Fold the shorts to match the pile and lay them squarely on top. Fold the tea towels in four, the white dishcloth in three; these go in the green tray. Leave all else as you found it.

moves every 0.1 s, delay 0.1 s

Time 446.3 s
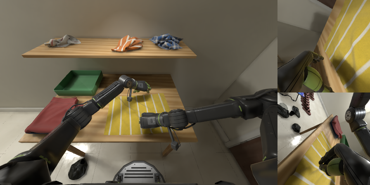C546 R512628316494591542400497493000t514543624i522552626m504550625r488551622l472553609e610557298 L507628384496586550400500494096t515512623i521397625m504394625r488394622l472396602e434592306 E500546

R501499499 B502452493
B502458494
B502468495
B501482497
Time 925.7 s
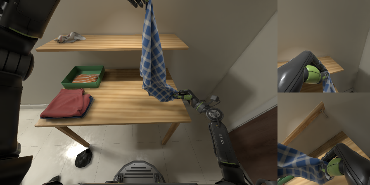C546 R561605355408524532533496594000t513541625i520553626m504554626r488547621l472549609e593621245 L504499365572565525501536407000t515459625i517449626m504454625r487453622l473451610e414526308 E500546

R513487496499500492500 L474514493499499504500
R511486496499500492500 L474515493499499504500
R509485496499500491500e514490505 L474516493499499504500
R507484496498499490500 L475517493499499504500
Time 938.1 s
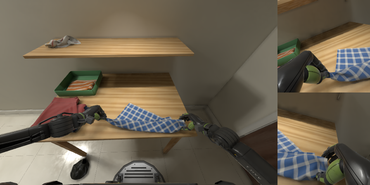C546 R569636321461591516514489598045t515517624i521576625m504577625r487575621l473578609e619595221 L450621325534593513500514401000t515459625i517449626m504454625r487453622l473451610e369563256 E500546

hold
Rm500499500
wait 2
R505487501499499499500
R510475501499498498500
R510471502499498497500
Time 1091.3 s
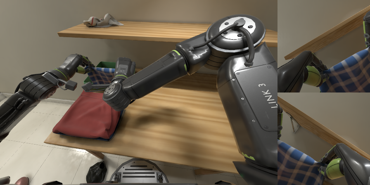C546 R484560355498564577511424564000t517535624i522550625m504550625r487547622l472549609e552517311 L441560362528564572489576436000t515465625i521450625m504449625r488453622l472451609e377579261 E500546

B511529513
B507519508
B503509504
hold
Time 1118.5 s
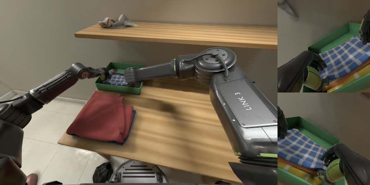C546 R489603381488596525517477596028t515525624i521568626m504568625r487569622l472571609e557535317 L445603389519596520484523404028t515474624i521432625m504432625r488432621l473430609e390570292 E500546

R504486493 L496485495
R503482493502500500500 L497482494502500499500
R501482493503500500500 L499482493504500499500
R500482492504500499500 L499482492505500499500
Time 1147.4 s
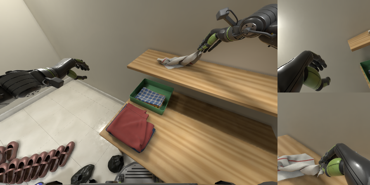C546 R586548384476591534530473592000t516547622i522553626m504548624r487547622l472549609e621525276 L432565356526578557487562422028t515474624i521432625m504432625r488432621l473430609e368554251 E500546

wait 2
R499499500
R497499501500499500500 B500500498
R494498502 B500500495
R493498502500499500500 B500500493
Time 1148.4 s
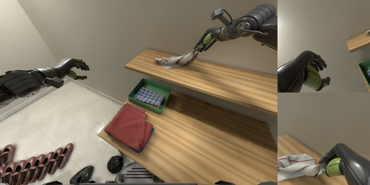C546 R581548387475591534527473592000t516547622i522553626m504548624r487547622l472549609e619524279 L432565356526578557487562422028t515474624i521432625m504432625r488432621l473430609e368554252 E500546

R483499507500497500500 B500500485
R482499509500497500500 B499500483
R479498508500496500500e488494512 B499499482
R478498508500496500500e487494512 B499499481
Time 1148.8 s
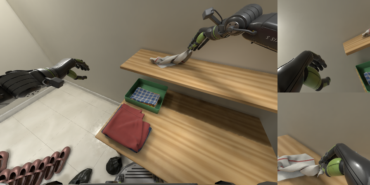C546 R573548391473591532522473594000t516547622i522553626m504548624r487547622l472549609e615522284 L432565356526578557487562422028t515474624i521432625m504432625r488432621l473430609e368554252 E500546

R478498508501496500500e486496514 B499500479
R477499509501496500500 B499500478
R475499509500496500500 B500499478
R473499509500496500500 B500499478
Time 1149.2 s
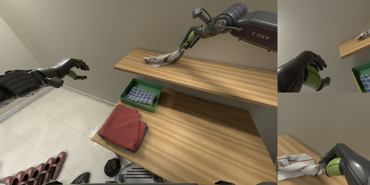C546 R562548396471591531516473595000t516547622i522553626m504548624r487547622l472549609e608520290 L432565356526578558487562422028t515474624i521432625m504432625r488432621l473430609e368554253 E500546

R474500509500496500500 B499499477
R473499508500495501500 B499499476
R473498506501495501500 B499500476
R473499506501496500500 B499500476
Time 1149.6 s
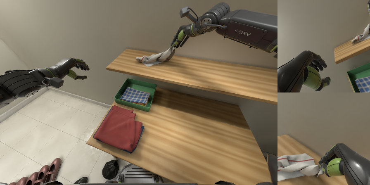C546 R550548400469591528509473596000t516547622i522553626m504548624r487547622l472549609e601520296 L432565356526578557487562422028t515474624i521432625m504432625r488432621l473430609e368554252 E500546

R472498506500496500500 B499499477
R473498506500495500500 B499499477
R475500506500495500500 B499499478
R476499505501496500500e481499511 B499500479
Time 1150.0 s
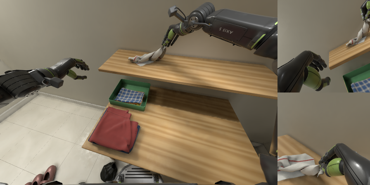C546 R538548403467591526503473596000t516547622i522553626m504548624r487547622l472549609e593520302 L432565356526578557487562422028t515474624i521432625m504432625r488432621l473430609e368554252 E500546

R477499503501497500500e482498509 B500500480
R478498502500497500500e483500509 B500499480
R478499503500496500500 B499499481
R481499502500496501500 B499500483
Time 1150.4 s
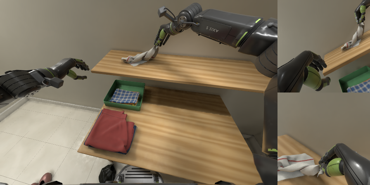C546 R527548405466591524497473596000t516547622i522553626m504548624r487547622l472549609e586520306 L432566356526578557487562422028t515474624i521432625m504432625r488432621l473430609e368554252 E500546

R483499501500497501500 B499500484
R483498501501498500500 B500499485
R485499500501498500500 B500499488
R489499500500498500500 B500500490
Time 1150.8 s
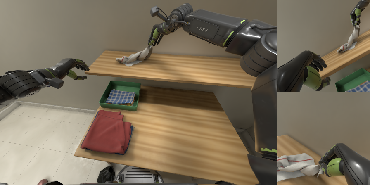C546 R519548407465591523493473596000t516547622i522553626m504548624r487547622l472549609e580521309 L432566356526578558487562422028t515474624i521432625m504432625r488432621l473430609e368554252 E500546

R491499500500498500500 B499500491
R493498499 B499500492
R495499498500499500500 B500500495
R498499498 B500500497
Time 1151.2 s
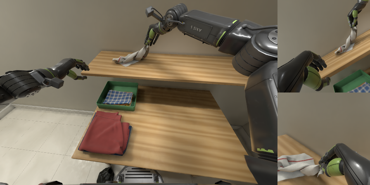C546 R514548407464591522491473596000t516547622i522553626m504548624r487547622l472549609e577522310 L432566356526578557487562422028t515474624i521432625m504432625r488432621l473430609e368554251 E500546

hold
R501499499
hold
hold
hold
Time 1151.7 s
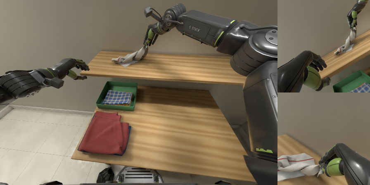C546 R514549407464591522490473596000t516547622i522553626m504548624r487547622l472549609e577522310 L432566356526578557487562422028t515474624i521432625m504432625r488432621l473430609e368554251 E500546

L508494504497500501500t500508500i500492500m500492500r500491500l500491500
L515489508494500502500
L518488510493500503500m500493500
L519488511493500504500
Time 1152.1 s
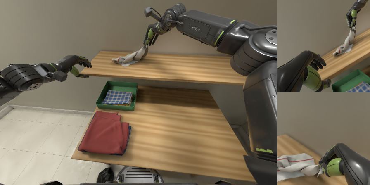C546 R514548407464591522490473596000t516547622i522553626m504548624r487547622l472549609e577522310 L437563359524582552486555418042t515481624i521424625m504425625r488423621l472421610e370557261 E500546

L519488511492500503500
L519489511492500503500
L520491512492500504500
L522491513491500504500
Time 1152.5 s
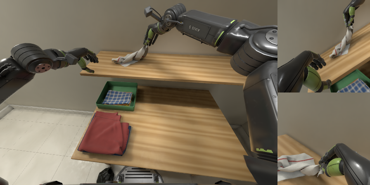C546 R513548407464591522490473596000t516547622i522553626m504548624r487547622l472549609e577522310 L445559364520589540483544412044t515482624i521424625m504424625r488423621l472421610e378558278 E500546

L523492514490500503500
L524494515490500504500
L524496516491500505500
R501499498 L525497517490500505500
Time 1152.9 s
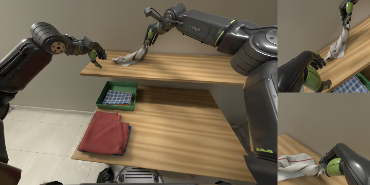C546 R513549407464591522490473596000t516547622i522553626m504548624r487547622l472549609e577522310 L455557371514596526481528406044t515482624i521424625m504424625r488423621l472421610e389554294 E500546

L526499518490500505500
L528501519490501505500
L527504520490501505500
L526505520490501505500
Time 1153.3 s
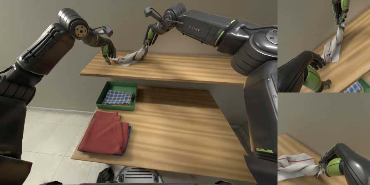C546 R513549407464591522490473596000t516547622i522553626m504548624r487547622l472549609e577522310 L466558379507599509478510403044t515482624i521424625m504424625r488423621l472421610e405548307 E500546

L524506519491501505500
L521507516491501505500
L516509512492500505500
L511509508493500504500
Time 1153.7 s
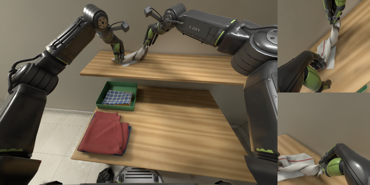C546 R513549407464591522490473596000t516547622i522553626m504548624r487547622l472549609e576522309 L475562386500600494477494403044t515482624i521424625m504424625r488423621l472421610e421544314 E500546

L507511505496500502500
L504514503499500501500e507504502
L502518501e500507500
L501519500
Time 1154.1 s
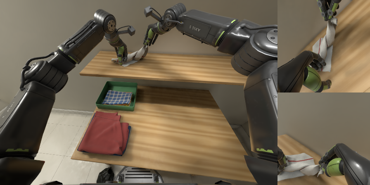C546 R513549406464591522490473596000t516547622i522553626m504548624r487547622l472549609e576522310 L477569388497599490477489403044t515482624i521424625m504424625r488423621l472421610e425545315 E500546

L500512500
hold
hold
hold
hold
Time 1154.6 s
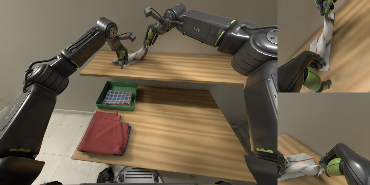C546 R513549407464591522490473596000t516547622i522553626m504548624r487547622l472549609e576522310 L477572389497599490477489403044t515482624i521424625m504424625r488423621l472421610e425547315 E500546

L500499498
L499499498
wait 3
L501500498
L502503498
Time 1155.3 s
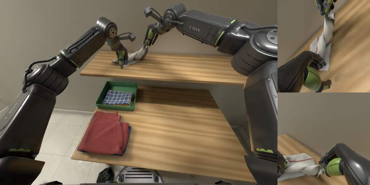C546 R513549407464591522490473596000t516547622i522553626m504548624r487547622l472549609e577522310 L477572389497599490477489403044t515482624i521424625m504424625r488423621l472421610e425547315 E500546

L502504498
L502503498
L501503498
hold
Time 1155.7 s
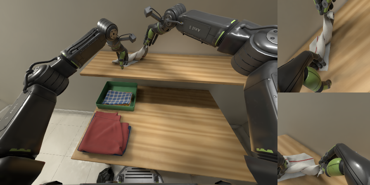C546 R513549407464591522490473596000t516547622i522553626m504548624r487547622l472549609e577522310 L477573389497600491477490403043t515482624i521424625m504424625r488423621l472421610e425548316 E500546

Li500499501
Lm500499501
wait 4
R500502494501500500500 L500502498i501498500
R500504489503501500500
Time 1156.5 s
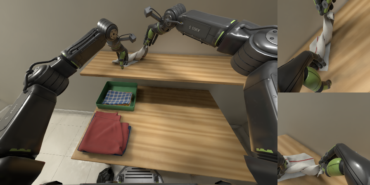C546 R513549406464591522490473596000t516547622i522553626m504548624r487547622l472549609e577522310 L477573389498600491477491403043t515482624i521425625m504424625r488423621l472421610e425548316 E500546

R500505487503501501500
R500507485503501501500
R500508485504501501500
R500509484504502501500
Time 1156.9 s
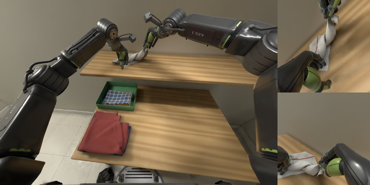C546 R513552401464589527492468594000t516547622i522553626m504548624r487547622l472549609e584519306 L477573389497600491477490403043t515482624i521424625m504424625r488423621l472421610e425548316 E500546

R500509483505502500500
R501510483506503500500
R501510485505503500500 Li500498501
R501508486505503500500
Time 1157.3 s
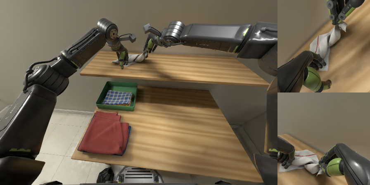C546 R513556395464586536496460592000t516547622i522553626m504548624r487547622l472549609e589519303 L477573389497600491477490403044t515482624i521424625m504424625r488423621l472421610e425548316 E500546

R502508487505503500500 Lm500499500
R501507489505502501500
R501504494
hold
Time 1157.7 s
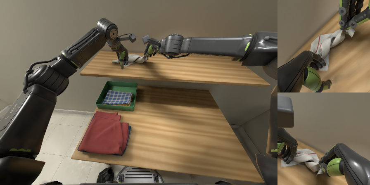C546 R514559391465583544499453588000t516547622i522553626m504547624r487547622l472549609e593522303 L477573389497600491477490403044t515482624i521424626m504423625r488423621l472421610e425548316 E500546

R500499499 Lm500501500
Li501498500
hold
L500502496
L500502492
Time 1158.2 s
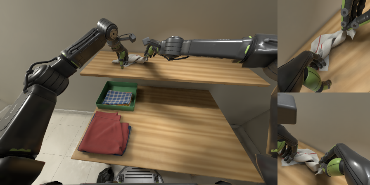C546 R514559390465583543499453588000t516547622i522553626m504546623r487547622l472549609e593522303 L477573389497600491477490403044t515482624i521423626m504424625r488423621l472421610e424548316 E500546

L499502489i500498500
L498502487
L498501487i500501499
L498501487i500502499
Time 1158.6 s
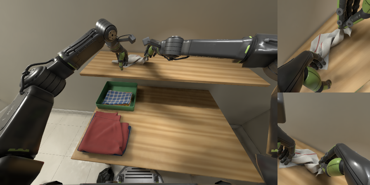C546 R514559390465583543499453588000t516547622i522553626m504546623r487547622l472549609e593522303 L477573384497600491477491403045t515482624i521421625m504424625r488423621l472421610e421549314 E500546

L498501488i500503500
L498501488
L498501488m500499500
L498501487i499502500
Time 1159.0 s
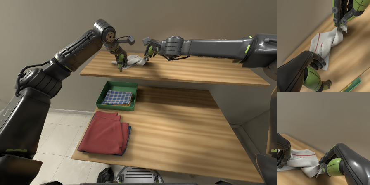C546 R514559390465583543499453588000t516547622i522553626m504546623r487547622l472549609e593522303 L476573380497600491477491403044t515482624i521423625m504424625r488423621l472421610e417550313 E500546

L498501487
L498501488i499502500
L499501490i500502500
hold
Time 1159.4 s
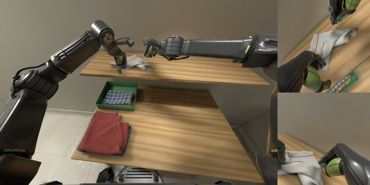C546 R514559390465583543499453588000t515548622i522553626m504545622r487547622l472549609e593522303 L476573376497600491477491403044t515482624i520424625m504423625r488423621l472421610e415550312 E500546

hold
Ri497482492r500504500l500504500 Lm500501500
hold
L499501496i501501500
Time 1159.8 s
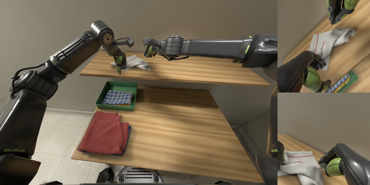C546 R514559390465583543499453589000t516549621i525551626m504545623r487550622l472552609e593522303 L476573375498600491477490403043t515482624i521424625m504424625r488423621l472421610e415550312 E500546

Rt502512495i495489495m500499500 L499501492501500500500
Rt500502499i496495498m500501501 L499502490502500499500
Rt499494502i497499500m500503502 L498502490502501499500m500499500
Rt500494501i499498500m500503502 L498502490502501499500
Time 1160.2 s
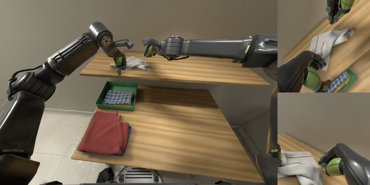C546 R514559390465583543499453588000t515548621i523552626m504546623r487551622l472553609e593522303 L475573372499600494476494403043t515482624i521424625m504424625r488423621l472421610e411552311 E500546

Rt499494501 L499502492503500499500
Ri499497499m499504502 L499502493504500499500
L499502493504500499500
L499503493505500499500i499500500
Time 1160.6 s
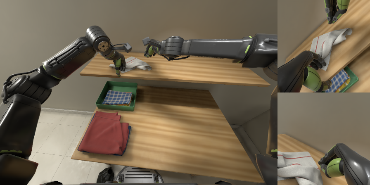C546 R514559390465583543499453589000t515546621i523551626m504546623r487551622l472553609e593522303 L475574370501600500476500403044t515482624i522424625m504423625r488423621l472421610e408554309 E500546

Rt499496501i500499500 L499503494505500499500
L499503494505500499500
L499503494506500499500
Rt499495501i500499500m499505503 L499503495506500499500
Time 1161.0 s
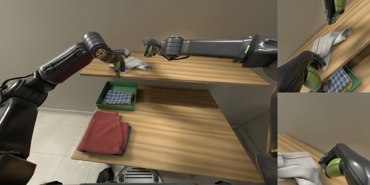C546 R514559390465583543499453589000t515546621i523552626m504546623r487551622l472553609e593522303 L475574368502599510476510403044t515482624i521423625m504423625r488423621l472421610e404556306 E500546

L499503495506500499500m500501501
L499503495506500498500
Rt499496500m499503501 L499503495506500498500
L499504494506500498500m500502500
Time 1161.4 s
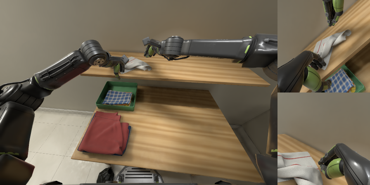C546 R514559390465583543499453589000t513543621i523550626m503551626r487551622l472553609e593522303 L474575367505598520477521405044t515482624i521424625m504422626r488423621l472421610e400559304 E500546

Rt500499500 L500504494507500498500m500503500
Rt501508498i500496499m501497499 L500504495507500498500
Rt503518492i499491496m501495497 L500503495506500499500m500504500
Rt503522489i498488494m501493496 L499503495506500499500
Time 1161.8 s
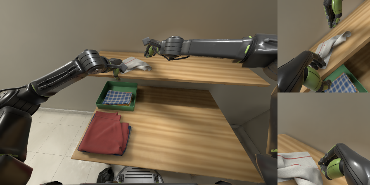C546 R514559390465583543499453589000t513545620i524549625m503550625r487551622l472553609e593522303 L474576366507595531478532408044t515482624i521424625m504422626r488423621l472421610e397562301 E500546

Rt502513494i498493497m501495497 L500504496507500498500m500504499
Rt501501500i498501501m501498499 L500504496507500498500m500504499
Rt499488505i499507503m501502501 L499504495507500498500
L499504495507500498500
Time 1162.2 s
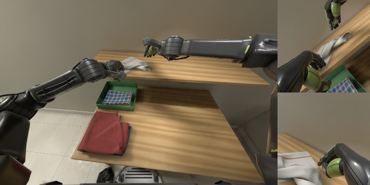C546 R514559390465583543499453589000t514552617i524549625m503549625r487551622l472553609e593522303 L474577365510590542479543412044t515482624i521424625m504423625r488423621l472421610e394566298 E500546

Rt499489504 L500504496507500498500
Rt499489503 L500504497507500498500
Rt498489503i501502501 L500504496506500498500m501504499
L500504496506500499500
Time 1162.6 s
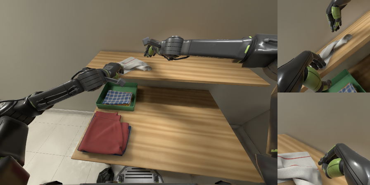C546 R514559391465583543499453589000t514551617i524549625m503548625r487551622l472553609e593522303 L474578364513585551480553417044t515482624i521424625m504423625r488423621l472421610e392570295 E500546

Ri501503501 L500504497507500499500
Rt497490503i501504501 L500504497506500498500i501500500
L500504497506500498500
Rt497489502i502504501 L500504497506500499500
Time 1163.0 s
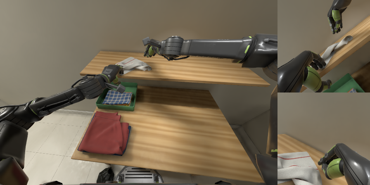C546 R514559391465583543499453589000t514550616i524549625m504548624r487551622l472553609e593522303 L474579364515579560482562424044t515482624i521424625m505424625r488423621l472421610e391574292 E500546

L500504497506500499500
Rm500502501 L501504498505500498500m499504499
Rm500502501 L501504498505500499500
L500504498505500499500
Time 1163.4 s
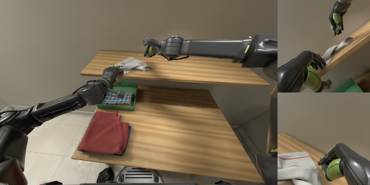C546 R514559391465583543499453588000t514548616i524548625m504547624r487551622l472553609e593522303 L474579364516573566483568429044t515482624i521423625m504423625r488423621l472421610e391577290 E500546

Rt496482504i502507502m500504501 L500504498505500499500m500504500
L500504498505500499500i499502500
Rm500504502 L500504498504500499500
Rt499492503i500503501 L500504498504500499500
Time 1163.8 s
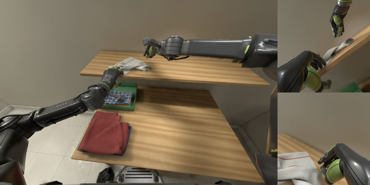C546 R514559391465583543499453588004t511532619i526553626m504550625r487551622l472553609e593522303 L474580363518566573484575436045t515482624i521423625m504423626r488423621l472421610e390581287 E500546

Rt501496502i499501500 L500504499504500498500m500505499
Rt502494502i498500500 L500504499504500499500i500503500m500506499
Rt503506500i497493498m500497499
Rt503518496i497488496m500495497
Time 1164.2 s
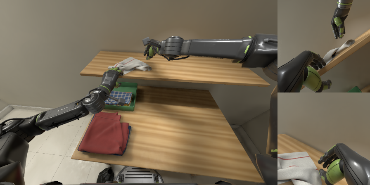C546 R514559391465583543499453589010t512527621i524554627m504550625r487551622l472553609e593522303 L474580363519562577485579440045t515482624i521422626m504423626r488423621l472421610e390583285 E500546

Rt504527491i497484493m501493496 Li500504500m501506499
Rt503521493
Rt502512496i497494497 L500502498
Rt501502500i497500500m500499500 L500502497i500504499m500506498
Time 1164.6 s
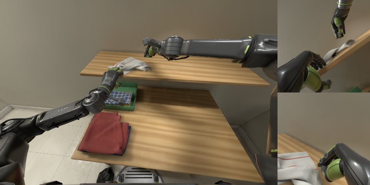C546 R514559391465583543499453588000t514543619i524544623m505547624r487551622l472553609e593522303 L474580363519561577485579440044t515482624i521423626m504424626r488423621l472421610e390583285 E500546

Rt500494503i498504502m499501501 L500502496
Rt500490503i498504502m499502501 L500502495
L500501494
Rt501498501i499499500m501500500 L500501494
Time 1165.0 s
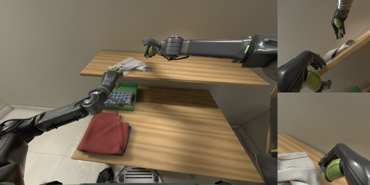C546 R514559391465583543499453589000t514534622i522548625m504549625r487551622l472553609e593522303 L474580362519562577485579440043t515482624i521424625m504425625r488423621l472421610e389583285 E500546

Rt502512496i499494497m501497498 L500502495
Rt503522492i499489495m501494497 L500501496
Rt503520492i499490495 L500501496m500504500
Rt502510496i498494497m500497499
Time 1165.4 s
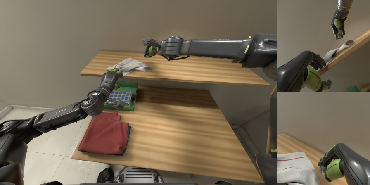C546 R514559391465583543499453588000t515543620i525545624m505547624r487551622l472553609e593522303 L474580360519562576485579440042t515482624i521426625m504425625r488423621l472421610e389584284 E500546

Rt500499500i496501500m499499500 Li500500501
Rt500491503i497505502m499502501 L500501499i500498500
Rt500491503 Li500498500m501504499
hold
